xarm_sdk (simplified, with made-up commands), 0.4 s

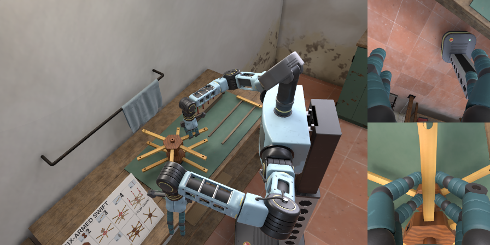R 475 -177 178, 0 1 -100, -56 83 1, 11, tips 19 -14 130, 19 14 130, -19 14 130, -19 -14 130. L 390 419 482, 0 0 -100, 0 -100 0, 112, tips 19 66 131, 19 -66 131, -19 -66 131, -19 66 131. Base. Camera 199 839 1404, 20 -65 -73, -98 -17 -11
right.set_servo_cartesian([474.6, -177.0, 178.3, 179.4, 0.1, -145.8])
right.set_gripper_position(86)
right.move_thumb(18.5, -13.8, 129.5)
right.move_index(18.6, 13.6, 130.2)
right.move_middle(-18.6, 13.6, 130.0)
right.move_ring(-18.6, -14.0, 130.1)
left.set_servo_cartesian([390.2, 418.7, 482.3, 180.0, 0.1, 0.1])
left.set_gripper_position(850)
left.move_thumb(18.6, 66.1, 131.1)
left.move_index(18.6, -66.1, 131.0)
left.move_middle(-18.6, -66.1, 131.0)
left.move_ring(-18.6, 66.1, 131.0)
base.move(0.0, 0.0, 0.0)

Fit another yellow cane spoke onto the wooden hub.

right.set_servo_cartesian([458.7, -142.2, 178.1, 179.3, -0.1, -164.9])
right.set_gripper_position(0)
right.move_thumb(18.5, 7.1, 118.7)
right.move_index(18.6, -19.0, 109.9)
right.move_middle(-18.6, -19.4, 109.0)
right.move_ring(-18.6, 19.4, 109.4)
left.set_servo_cartesian([390.2, 419.1, 482.2, 180.0, 0.0, 0.1])
